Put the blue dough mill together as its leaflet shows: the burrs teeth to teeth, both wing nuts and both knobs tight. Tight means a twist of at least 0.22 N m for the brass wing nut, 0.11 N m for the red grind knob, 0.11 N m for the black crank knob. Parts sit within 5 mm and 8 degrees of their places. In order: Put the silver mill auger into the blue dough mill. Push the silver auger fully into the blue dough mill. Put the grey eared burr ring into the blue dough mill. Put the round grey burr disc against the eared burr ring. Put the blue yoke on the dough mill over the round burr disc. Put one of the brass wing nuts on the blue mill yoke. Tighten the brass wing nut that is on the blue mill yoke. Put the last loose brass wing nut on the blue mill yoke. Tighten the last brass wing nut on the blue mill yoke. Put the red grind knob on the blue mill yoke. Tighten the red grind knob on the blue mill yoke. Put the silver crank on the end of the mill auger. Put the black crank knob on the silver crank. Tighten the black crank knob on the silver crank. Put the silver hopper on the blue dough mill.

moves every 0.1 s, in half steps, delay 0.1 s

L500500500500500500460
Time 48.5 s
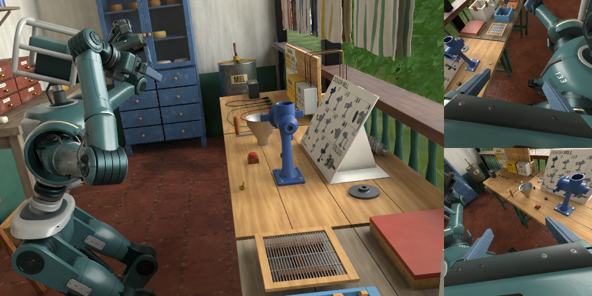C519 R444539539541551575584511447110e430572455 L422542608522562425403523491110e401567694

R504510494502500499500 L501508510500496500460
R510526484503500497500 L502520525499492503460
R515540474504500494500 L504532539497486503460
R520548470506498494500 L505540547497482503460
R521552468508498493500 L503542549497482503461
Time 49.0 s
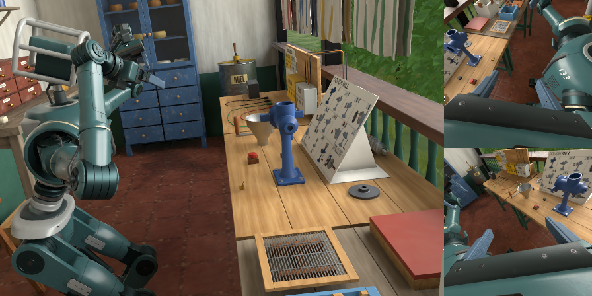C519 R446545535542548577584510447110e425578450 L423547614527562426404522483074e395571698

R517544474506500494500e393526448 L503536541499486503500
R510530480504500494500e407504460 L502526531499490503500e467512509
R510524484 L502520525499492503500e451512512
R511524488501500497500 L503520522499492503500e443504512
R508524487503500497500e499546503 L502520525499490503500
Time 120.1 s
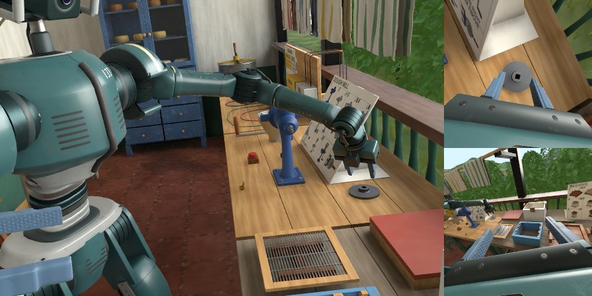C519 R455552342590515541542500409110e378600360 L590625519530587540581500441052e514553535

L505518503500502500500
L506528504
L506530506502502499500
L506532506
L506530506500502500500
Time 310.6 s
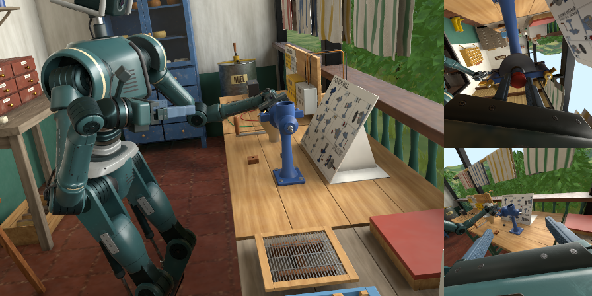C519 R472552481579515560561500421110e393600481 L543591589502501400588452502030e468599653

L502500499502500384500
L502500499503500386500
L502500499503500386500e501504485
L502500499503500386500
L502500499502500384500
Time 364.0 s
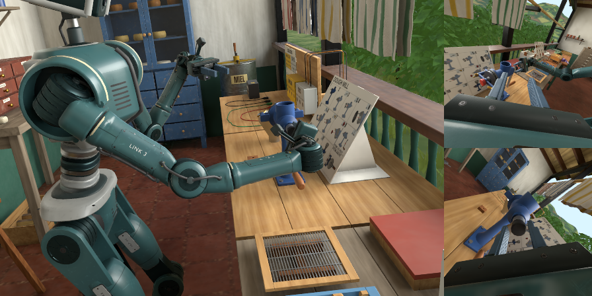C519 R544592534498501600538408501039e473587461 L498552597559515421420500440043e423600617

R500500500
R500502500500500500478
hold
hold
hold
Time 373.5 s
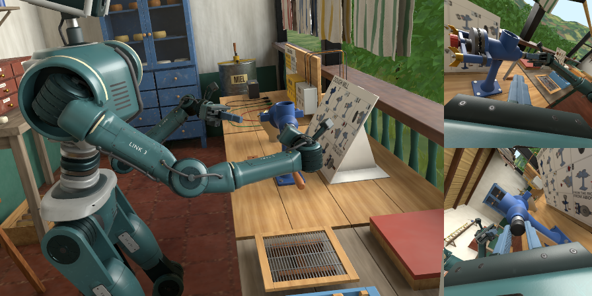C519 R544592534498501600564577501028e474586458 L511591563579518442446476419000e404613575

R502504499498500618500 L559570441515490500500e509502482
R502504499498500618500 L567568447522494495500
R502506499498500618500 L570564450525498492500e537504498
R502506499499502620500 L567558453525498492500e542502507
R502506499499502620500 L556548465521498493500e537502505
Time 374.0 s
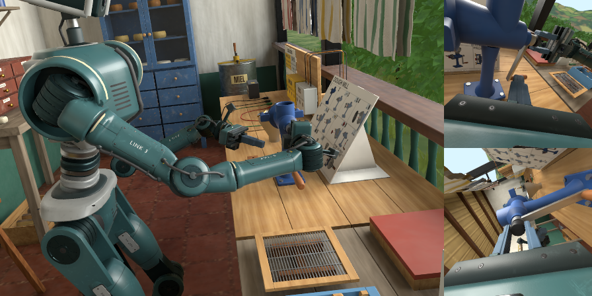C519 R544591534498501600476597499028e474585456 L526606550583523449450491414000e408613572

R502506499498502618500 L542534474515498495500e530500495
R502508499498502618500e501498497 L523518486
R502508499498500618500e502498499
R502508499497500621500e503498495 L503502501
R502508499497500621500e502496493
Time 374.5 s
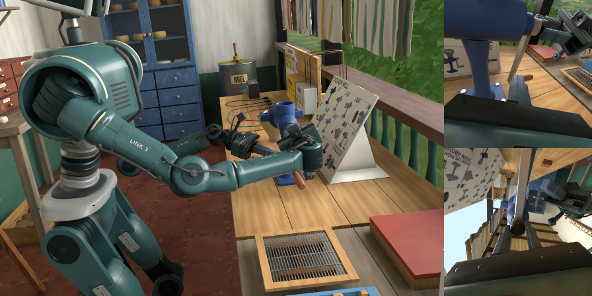C519 R544591534498500600404528498028e475584455 L533612545584525452451500413000e414613572

R500508500496500619500
R500508500498500618500
R500508500498500618500
R497508499498500618500
R497508499498498618500
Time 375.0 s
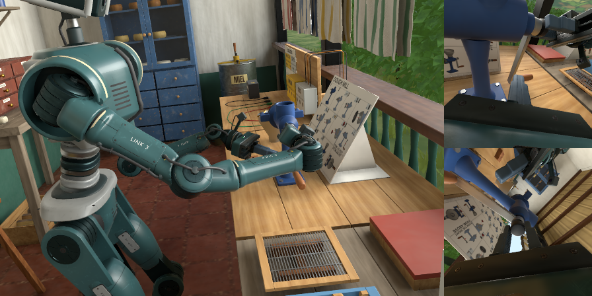C519 R545591534499501600435424500028e476583452 L533612545584525452451500413000e414614571

R497508499498498612500
R497508499499498574500
hold
R497506499500498506500
hold
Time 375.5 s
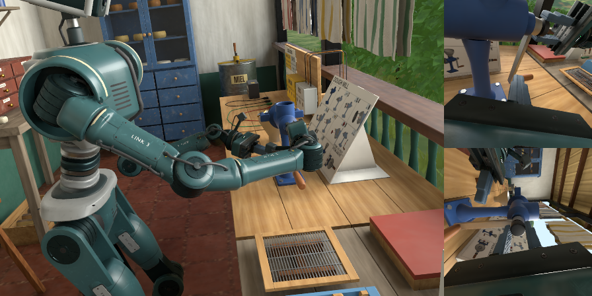C519 R545591534499501600482402501028e477581451 L533612545584525452451500413000e414614571

R497506499501498502515
R497506499501498502511 L504502499
R498504501500500494500 L509504495
R500500500502500453500 L516504491
R500500500501498411500 L520504489
R500500500502498388500 L522506489
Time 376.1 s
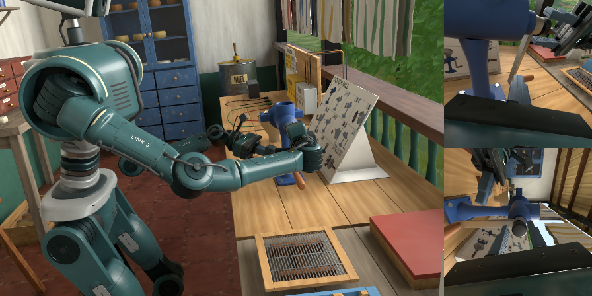C519 R544592534499501600471404500039e476582451 L535613544584525452451500413000e416614571

R500500500502500384500 L520506489e520500504
R500502500502500382500 L518506490e516500505
R500500500500500382500 L516504491e515498501
R500498500501500384500 L512504492
R500500500502500384500 L511504494
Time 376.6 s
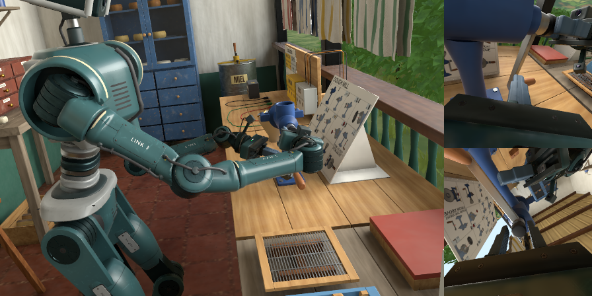C519 R544592534498501600403475498039e476583453 L540614541584525452451500413000e420613571

R500500500502500382500e494510513 L509504495
R500500500500500382500 L509502495
R500500500501500384500 L507502496
R500500500501500384500 L505502496
R500502500502498384500
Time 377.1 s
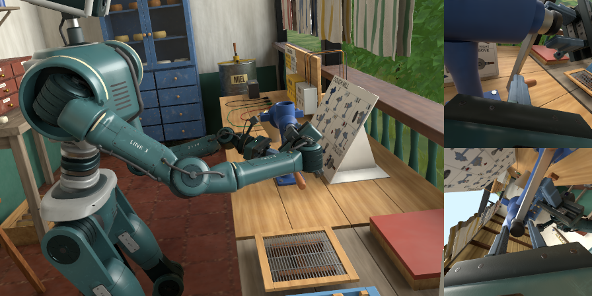C519 R544592534498501600430571498039e474585455 L542615540584525452451500413000e423613570

R500500500502498382500
R501500502502500384500
R500500500501500384500
R502500499501500384500
R502500499502500382500
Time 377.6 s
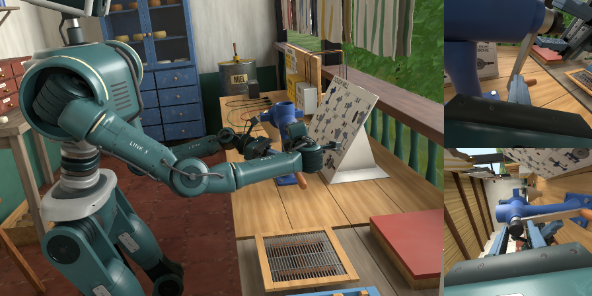C519 R544592534498501600526597500039e474586457 L542615540584525452451500413000e423613570

R500500500502500384500
R500500500502500384500
R500500500501500384500e498504513
R500500500500500382500
R500500500500498382500
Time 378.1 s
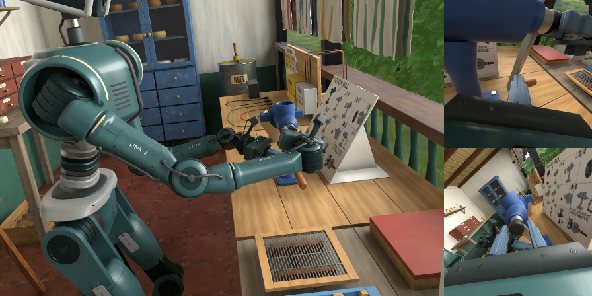C519 R544592534498501600596526501039e473586459 L542615540584525452451500413000e423613570

R500500500500498382500
R500500500502498384500
R500500500502500384500
R500500500502500384500
R500500500501500391500
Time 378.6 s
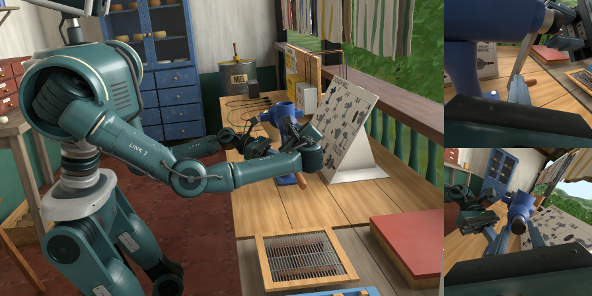C519 R544592534498501600571430502039e473587461 L542615540584525452451500413000e423613570

R500502500500500429500
hold
hold
R500500500500500500478
hold
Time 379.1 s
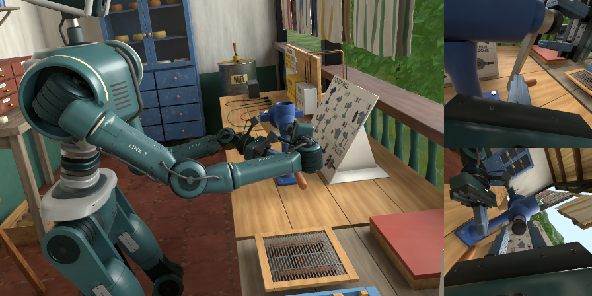C519 R544592534498501600526403501039e473587461 L542615540584525452451500413000e423613570

hold
hold
R500506500499500509500
R500506500499500549500
R500504500498500591500e500502500
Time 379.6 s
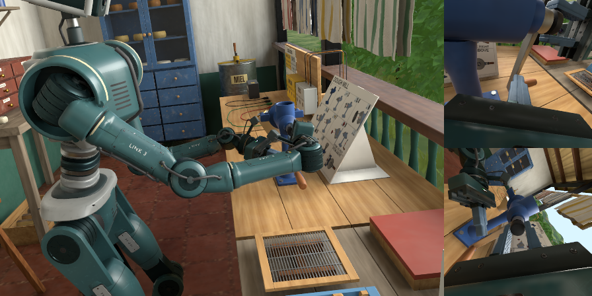C519 R544592534499500600527404501028e473587461 L542615540584525452451500413000e423613570

R500504500498500612500
R500504500498500618500
R500504500498500618500
R500504500499500620500
R500504500501500620500
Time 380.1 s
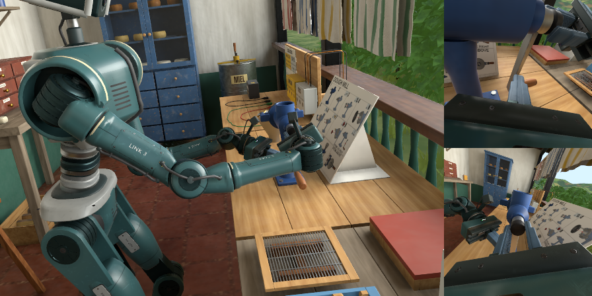C519 R544592534499501600593463502028e473587460 L542615540584525452451500413000e423613570

R502502499501500620500
R502502499498500618500e502498499
R502504499498500618500
R502504499498500618500
R502504499499500620500
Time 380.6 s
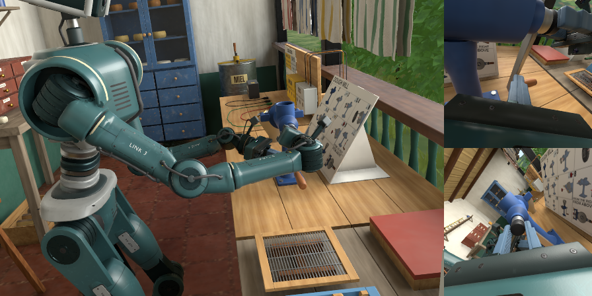C519 R544592534498501600579562501028e473587459 L542615540584525452451500413000e423613570

R502504499499500620500
R502504499499500620500
R502504499498500618500
R504506499498500618500
R504506499499502620500e502496499
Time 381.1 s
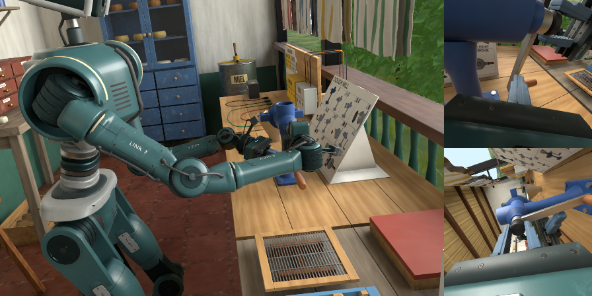C519 R544591534498501600486599499028e474585456 L542615540584525452451500413000e423613570

R502506499499502620500
R502508499499502620500
R502508499499502620500
R502508499499502620500
R502508499498502618500
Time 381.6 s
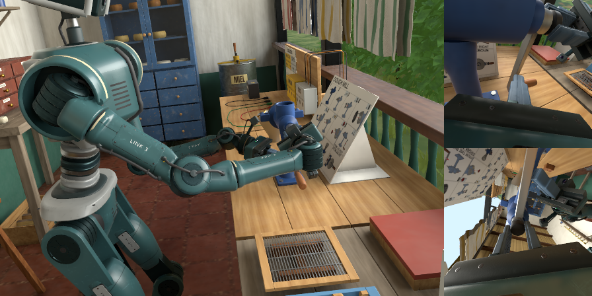C519 R544591534498501600407538498028e475584455 L542615540584525452451500413000e423613570

R502508499498500618500
R500508500499500620500
R500508500497500621500e500500494
R500508500496500619500e500500494
R497508499498500618500e502496493
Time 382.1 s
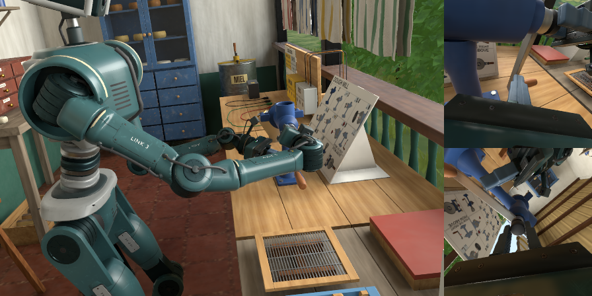C519 R545591534498500600421439499028e476583453 L542615540584525452451500413000e423613570

R497508499498500612500e504492492
R497508499499498574500e503494495
Re502500499
R497506499500498506500
hold
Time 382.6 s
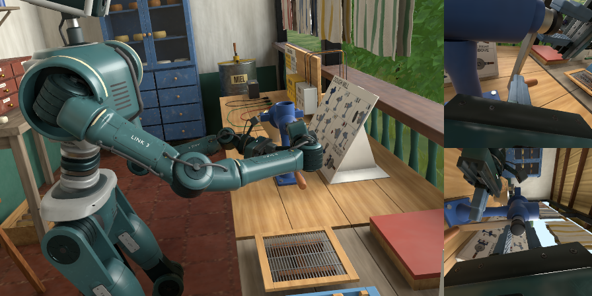C519 R545591534499501600482402501028e477582451 L542615540584525452451500413000e423613570

R497506499501498502514
R497506499501498502511
hold
R500500500500500500500
R500500500499500492500
